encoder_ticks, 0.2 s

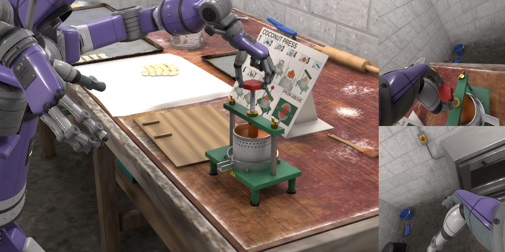R joints 90 131 -28 122 105 -77 114, 302 -458 1324, 72 32 -61, 12 -93 -34, 96, tips 15 -12 123, 21 106 124, 4 106 125, -13 107 122. L joints 110 59 -73 94 76 -70 23, 585 270 1104, 0 0 -100, -97 23 0, 43, tips 21 -17 124, 23 -76 125, 5 -74 125, -11 -43 56. Torso joints 461. Base. Camera 470 -1335 1678, -3 92 -40, 100 3 -3
3069,3534,1728,3438,3239,1176,3341,96,15,-12,123,21,106,124,4,106,125,-13,107,122,3297,2715,1212,3117,2909,1253,2304,43,21,-17,124,23,-76,125,5,-74,125,-11,-43,56,461,0,0,2048

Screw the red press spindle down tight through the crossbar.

3068,3534,1728,3438,3239,1176,3341,96,15,-12,123,21,106,124,4,106,125,-13,107,122,3296,2715,1213,3113,2917,1256,2290,44,21,-16,124,23,-77,125,5,-75,125,-11,-42,56,461,0,0,2048
